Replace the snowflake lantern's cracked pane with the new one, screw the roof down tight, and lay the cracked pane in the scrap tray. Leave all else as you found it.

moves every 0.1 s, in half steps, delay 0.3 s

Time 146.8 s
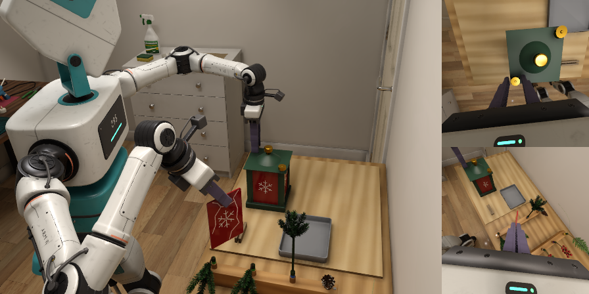C530 R491648444545584531558499418002e429634371 L516685565500600500488500401033e456618611

L500500500500390500500
L500500500500398500467
L500502500500436500500
L500500500500478500500
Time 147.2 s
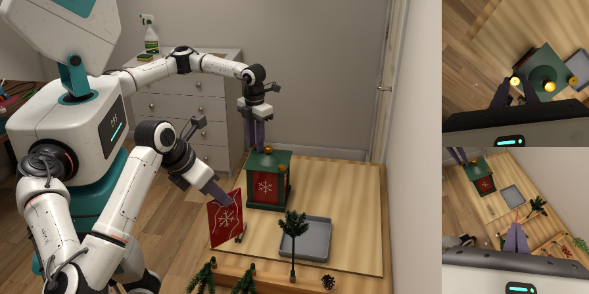C530 R491648444545584531558499418002e429634371 L516685565500600500567500426033e456618611

hold
hold
L500500500
L500500500500508500500
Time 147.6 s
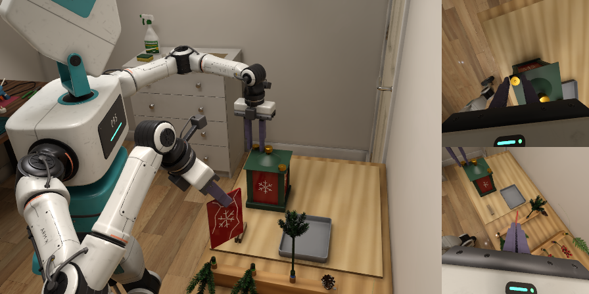C530 R491648444545584531558499418002e428634371 L516685565500600500591500458026e456618611

L500500500500548500500
L500500500500592500500
L500500500500610500500
L500500500500612500500e498496502
